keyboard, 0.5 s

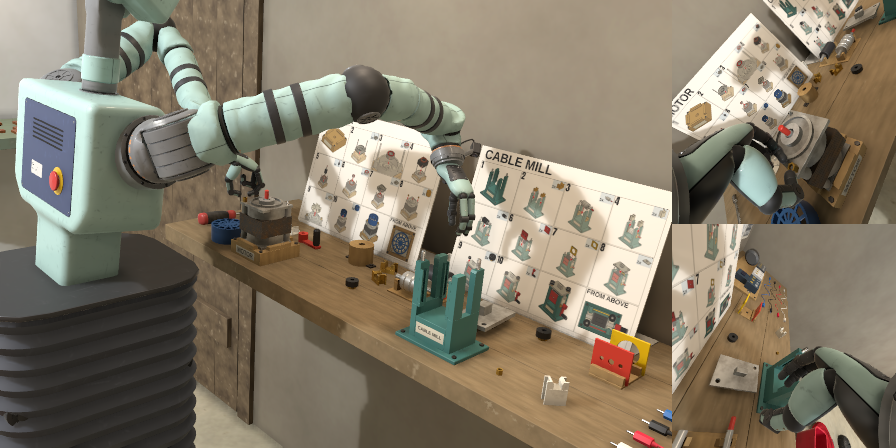R 257 435 1343, 0 100 0, 24 0 -97, 42, tips 13 12 104, 17 66 105, 3 66 105. L -177 482 1606, 0 100 -1, -92 -1 -40, 7, tips 15 -24 90, 16 -50 91, 5 -37 54. Base. Camera 612, 2 32 95, 100 -6 0

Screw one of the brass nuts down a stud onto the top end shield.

R> d1 f1 s1 x1 L> a2 s1 q61 z3 thumb -1 -1 0 index 0 -2 0 middle 0 1 5
